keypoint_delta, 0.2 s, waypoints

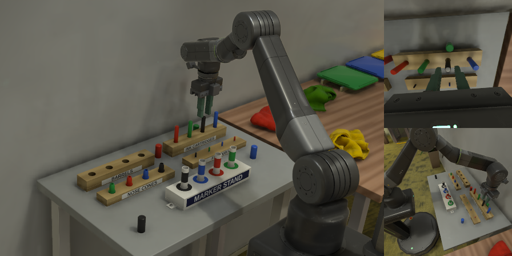R 110 848 1838, 0 100 0, 69 0 72, 28. Base. Camera 960, 4 44 90, 100 -8 0

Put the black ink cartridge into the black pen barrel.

R500510499500500501500500501 B500500500
